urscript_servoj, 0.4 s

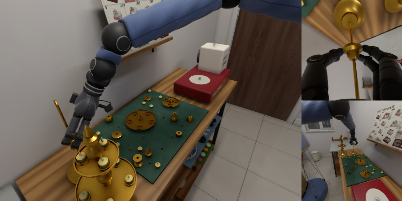R joints 100 34 -109 100 -39 1 19, 880 18 967, 30 52 -80, -77 62 12, 44, tips 0 -34 176, 15 38 178, -15 27 176. Torso joints 689. Base. Camera 421 186 1373, 47 -67 -57, -84 -55 -5
servoj([1.7398, 0.5876, -1.9040, 1.7439, -0.6787, 0.0158, 0.3268])
rq_move(182)
set_thumb([0.000, -0.034, 0.176])
set_index([0.015, 0.038, 0.178])
set_middle([-0.015, 0.027, 0.176])
set_torso([0.689])
set_base([0.000, 0.000, 0.0000])

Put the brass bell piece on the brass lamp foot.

servoj([1.6471, 0.5730, -1.9414, 1.7083, -0.6001, -0.0421, 0.2611])
rq_move(207)
set_thumb([0.000, -0.018, 0.172])
set_index([0.015, 0.018, 0.173])
set_middle([-0.015, 0.019, 0.173])
set_torso([0.687])
set_base([0.000, 0.000, 0.0002])
